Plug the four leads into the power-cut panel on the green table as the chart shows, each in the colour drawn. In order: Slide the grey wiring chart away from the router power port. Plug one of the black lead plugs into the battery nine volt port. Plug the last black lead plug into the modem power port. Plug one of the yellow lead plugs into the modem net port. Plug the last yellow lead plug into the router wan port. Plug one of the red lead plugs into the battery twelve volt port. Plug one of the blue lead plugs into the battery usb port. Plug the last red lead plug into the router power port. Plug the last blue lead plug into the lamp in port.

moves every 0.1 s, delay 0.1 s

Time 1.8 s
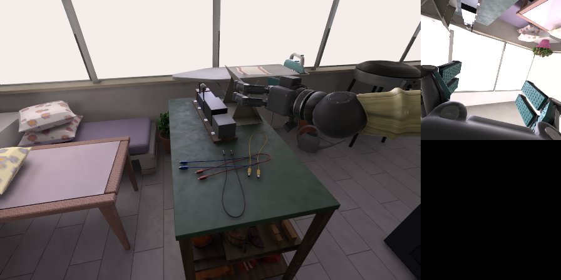C535 R530547379447509584415491448112e660514269 E508535

hold
E491501
E470504
E438508
E406513
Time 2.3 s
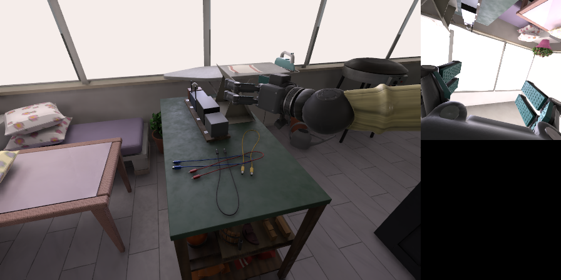C536 R514547381438509578421491439112e654514286 E502536

E378517
E361519
E355520
E362519
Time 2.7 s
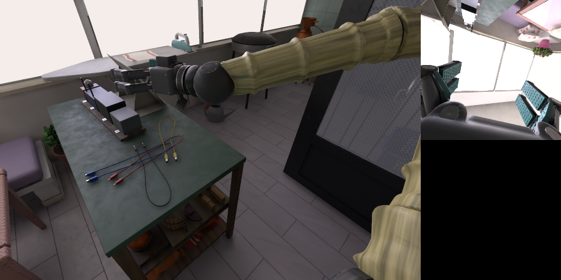C539 R441545371409509540459491409112e610513352 E474540

E381516
E410512
E445507
hold
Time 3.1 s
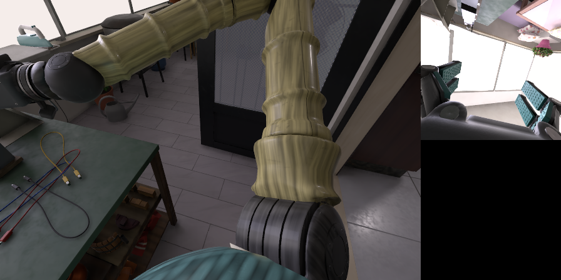C543 R378544323401509489510491401112e534511391 E444544

hold
hold
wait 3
E501500
E510500
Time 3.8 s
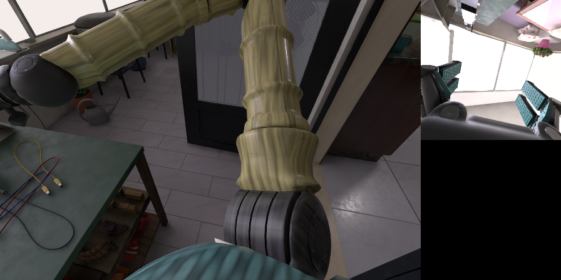C544 R375544319401509486513491401112e528511393 E442544

E528500
E552499
E579499
E604498
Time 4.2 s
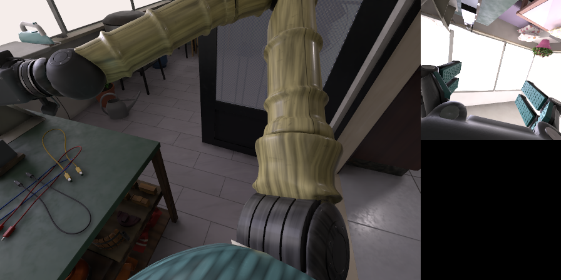C544 R394544341400509505495491401112e558511384 E453544

E626498
E645498
E660498
E669497
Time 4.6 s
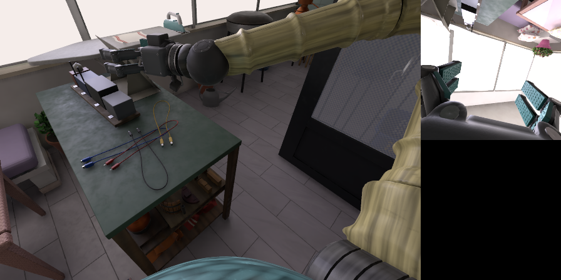C543 R475544381421509560439491421112e635511324 E487543

E674497
E673497
E667498
E656498
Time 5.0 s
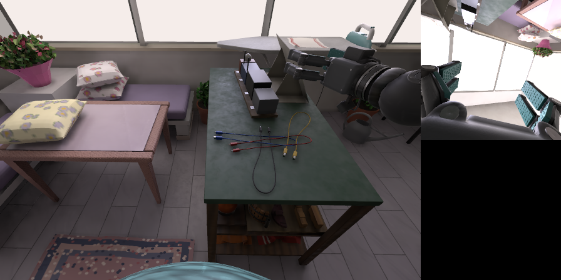C542 R586544357484509598402491485112e663512205 E531543

E640498
E621498
E597498
E571499
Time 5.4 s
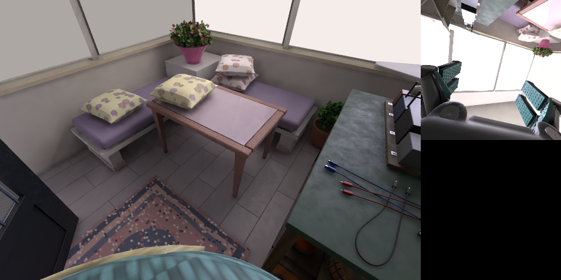C542 R641544290539509592409491540112e624512121 E563542

E543499
hold
hold
hold
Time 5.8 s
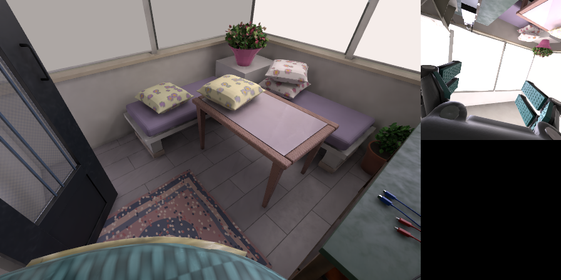C542 R648544269552509585416491553112e607512104 E572542

hold
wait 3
B500500502
B500500506
R500500501 B500500512
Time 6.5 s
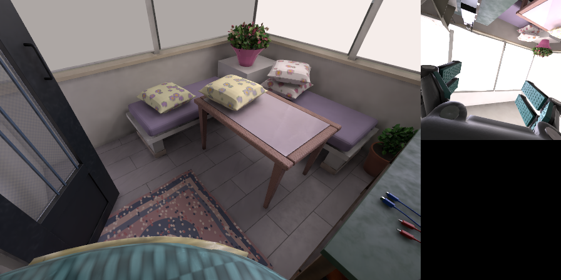C542 R648544269553509585416491553112e606512104 E572542

B500500518
B500500523
B500500528
R499500501 B500500533
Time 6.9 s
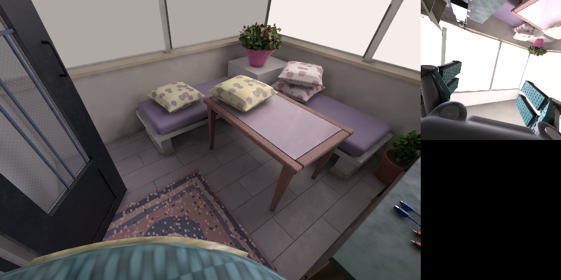C542 R648544269553509585416491553112e607512104 E572542

B500500538
B500500543
R500500501 B500500548
B500500552
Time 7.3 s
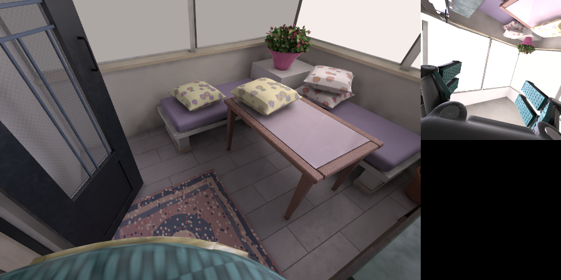C542 R648545269553509585416491553112e607512105 E572542

R500500502 B500500556
B500500560
B500500564
B500500567
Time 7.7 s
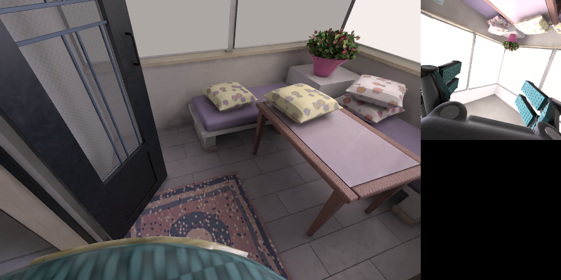C542 R648545269553509585416491553112e607512105 E572542

B500500571
R499499501 B500500574
B500500576
B500500577
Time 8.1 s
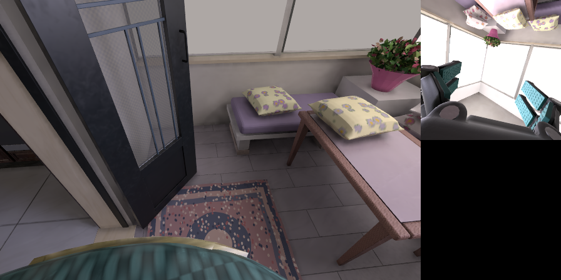C542 R648544269553509585416491553112e607511105 E572542

B500500581
B500500582
B500500584
R499500501 B500500583
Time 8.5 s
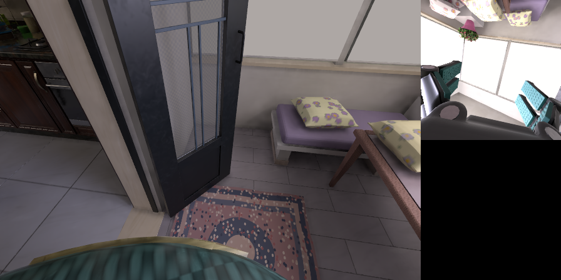C542 R648544269553509585416491553112e607511105 E572542

B500500584
B500500585
B500500585
B500500584
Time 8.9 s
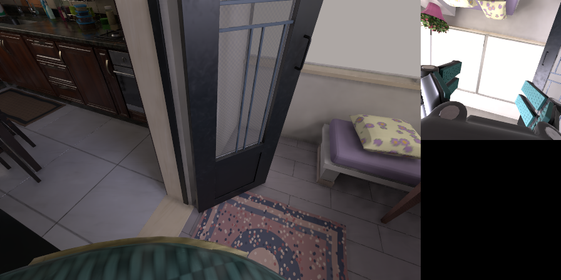C542 R648545269553509585416491553112e603511101 E572542

B500500583
B500500582
B500500581
B500500580
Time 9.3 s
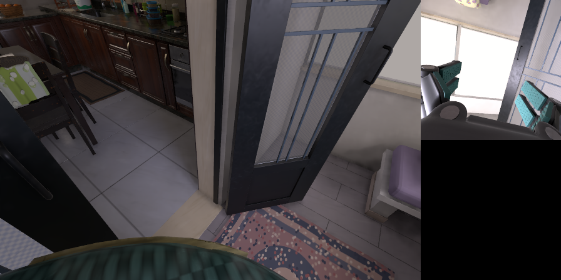C542 R648544269553509585416491553112e607511105 E572542

B500500576
B500500574
B500500571
B500500569
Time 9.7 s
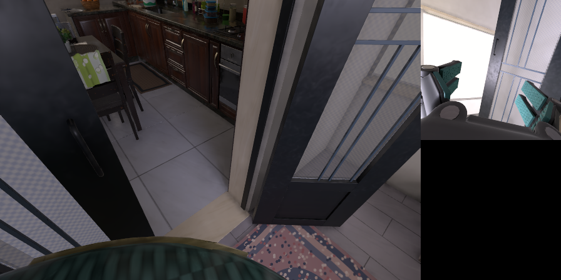C542 R648544269553509585416491553112e607511105 E572542

R500500500 B500500565
B500500561
B500500557
B500500553
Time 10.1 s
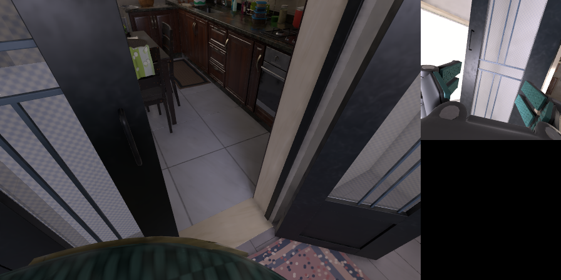C542 R648545269553509585416491553112e604512102 E572542

B500500549
B500500545
B500500539
R500500499 B500500534
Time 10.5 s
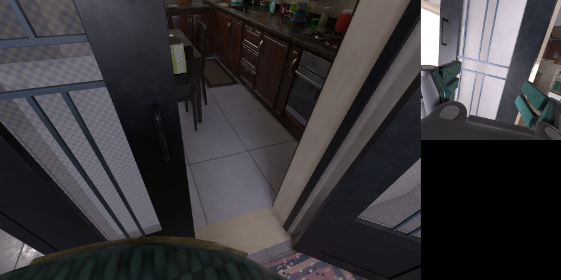C542 R648545269553509585416491553112e607512105 E572542

B500500530
B500500525
R499499500 B500500519
B500500513
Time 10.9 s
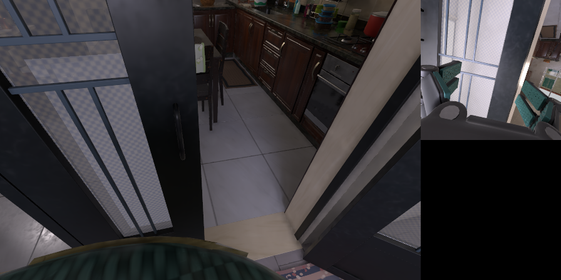C542 R648545269553509585416491553112e607512104 E572542

R500500499 B500500508
R500500499
B496500500
B490500500
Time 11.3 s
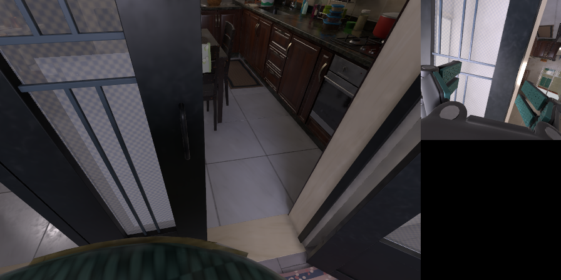C542 R648545269553509585416491553112e606512104 E572542

B483500500
B476500500
B470500500
B464500499
